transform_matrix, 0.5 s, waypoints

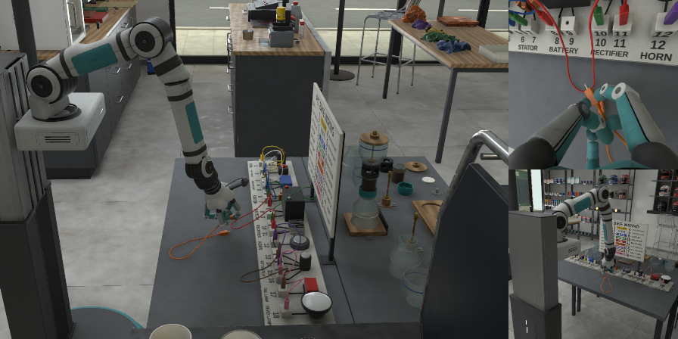R 600 -40 72, 40 30 -87, -65 -57 -50, 38, tips 0 28 100, 12 -2 143, 16 21 108, -16 21 108, -11 -1 142. Base. Camera 561 -1636 1022, 6 90 -44, 100 -6 2
matrix: 0.646 -0.649 0.402 0.600 -0.763 -0.575 0.296 -0.040 0.039 -0.498 -0.866 0.072; gripper: 0.038; thumb: 0.000 0.028 0.100; index: 0.012 -0.002 0.143; middle: 0.016 0.021 0.108; ring: -0.016 0.021 0.108; little: -0.011 -0.001 0.142
base: 0.000 0.000 0.000

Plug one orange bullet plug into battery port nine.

matrix: 0.917 -0.186 0.353 0.580 -0.305 -0.898 0.318 -0.010 0.257 -0.400 -0.880 0.222; index: 0.000 -0.002 0.136; middle: 0.016 0.022 0.109; ring: -0.016 0.022 0.109; little: 0.000 0.000 0.135
